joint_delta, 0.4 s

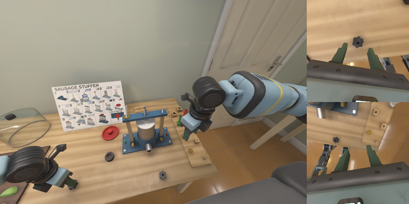R joints 113 54 -86 129 93 -93 52, 378 -217 992, 0 -1 -100, 39 -92 1, 45. L joints 117 66 -124 125 73 -65 38, 365 319 826, 0 0 -100, -40 -92 0, 54. Torso joints 442. Base. Head -12 40. Camera 177 -18 1364, 75 -16 -64, -21 -98 0

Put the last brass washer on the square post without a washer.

R398558414464355609462500 L499499500499500500500500 B500500500 E500500
